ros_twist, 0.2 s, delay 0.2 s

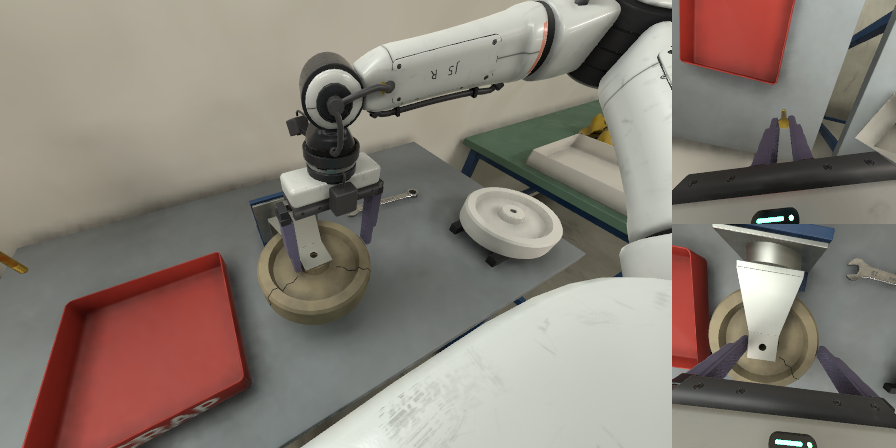R 383 -164 110, 0 0 -100, -3 -100 0, 128. L 600 321 187, 0 0 -100, -34 94 0, 18. Base. Head -29 46. Camera 141 -39 451, 62 -33 -71, -48 -88 0

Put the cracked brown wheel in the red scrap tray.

right_twist: {linear: {x: 0.001, y: 0.001, z: -0.005}, angular: {x: 0.00, y: 0.00, z: 0.00}}
right_gripper: {position: 0.128}
left_twist: {linear: {x: 0.000, y: 0.000, z: 0.000}, angular: {x: 0.00, y: 0.00, z: 0.00}}
left_gripper: {position: 0.000}
cmd_vel: {linear: {x: 0.000, y: 0.000}, angular: {z: 0.00}}
head: {pan: 0.00, tilt: 0.00}
